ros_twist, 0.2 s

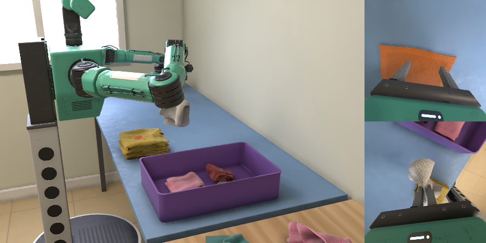R 421 -253 281, -5 -1 -100, -86 -51 4, 10. L 625 683 64, -1 0 -100, -100 0 1, 78. Base. Camera -58 -1732 740, 31 89 -34, 94 -33 -2

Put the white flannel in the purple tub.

right_twist: {linear: {x: -0.032, y: -0.132, z: 0.005}, angular: {x: 0.00, y: 0.01, z: -0.31}}
right_gripper: {position: 0.006}
left_twist: {linear: {x: 0.000, y: 0.000, z: 0.000}, angular: {x: 0.00, y: 0.00, z: 0.00}}
left_gripper: {position: 0.078}
cmd_vel: {linear: {x: 0.000, y: 0.000}, angular: {z: 0.00}}
